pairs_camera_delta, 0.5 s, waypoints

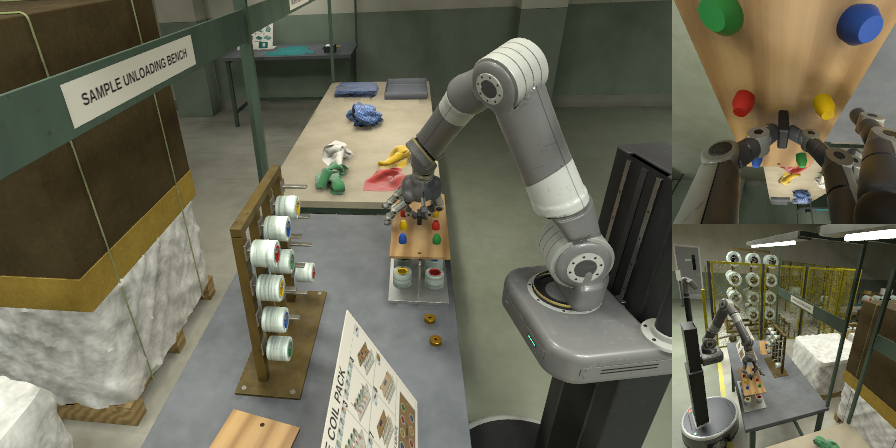R 254 -32 1440, 8 58 81, -99 -4 13, 7, tips 0 -18 175, 30 94 176, 0 12 178, -30 103 173. Base. Camera 902, -5 -87 -50

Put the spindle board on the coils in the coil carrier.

position x=+2 y=+18 z=+9 rotation rx=-0.3 ry=-1.2 rz=+0.9 grip=-7 thumb thumb_x=+0 thumb_y=+22 thumb_z=-10 index index_x=+0 index_y=+0 index_z=+0 middle middle_x=+0 middle_y=-33 middle_z=-19 ring ring_x=+0 ring_y=+5 ring_z=-3 | base forward=+0 left=+0 turn_left=+0.0
